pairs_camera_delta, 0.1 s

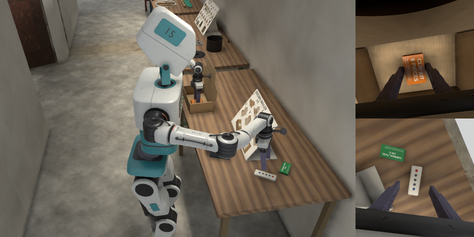R 445 220 1584, 17 83 52, -42 54 -73, 80. L 133 -121 2179, 1 80 60, 17 59 -79, 60. Base. Camera 2039, -1 -80 -60

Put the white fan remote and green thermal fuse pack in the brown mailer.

R: position x=+0 y=+0 z=+0 | L: position x=+0 y=-16 z=-12 | base forward=+0 left=+0 turn_left=+0.0
